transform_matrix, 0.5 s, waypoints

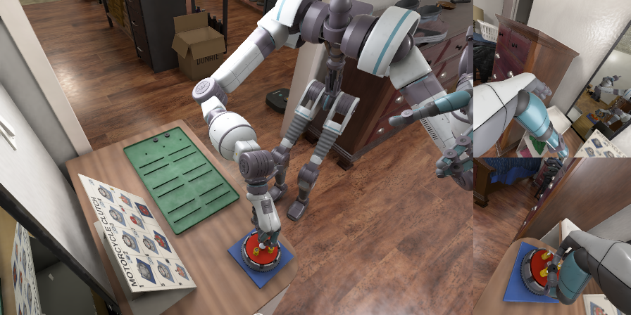R 750 191 90, 16 -6 -98, 47 88 3, 9, tips 24 36 133, 27 76 136, 9 55 78. L 598 407 557, 67 -50 -54, -64 -76 -9, 119, tips 21 13 152, 30 -130 154, 6 -130 154. Base. Camera 1135 363 899, -54 -41 -73, -64 76 5
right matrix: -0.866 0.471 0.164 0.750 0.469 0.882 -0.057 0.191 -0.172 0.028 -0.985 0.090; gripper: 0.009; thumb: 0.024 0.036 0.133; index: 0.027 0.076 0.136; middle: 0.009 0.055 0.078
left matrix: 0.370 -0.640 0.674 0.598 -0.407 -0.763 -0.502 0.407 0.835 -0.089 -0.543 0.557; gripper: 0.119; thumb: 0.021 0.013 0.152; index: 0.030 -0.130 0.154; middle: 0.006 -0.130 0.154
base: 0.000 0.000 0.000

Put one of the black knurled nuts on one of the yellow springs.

right matrix: -0.867 0.471 0.165 0.750 0.469 0.882 -0.057 0.191 -0.172 0.028 -0.985 0.084; gripper: 0.000; thumb: 0.024 0.040 0.132; index: 0.027 0.072 0.134; middle: 0.009 0.056 0.078
left matrix: 0.370 -0.640 0.674 0.598 -0.407 -0.763 -0.502 0.408 0.835 -0.089 -0.543 0.557
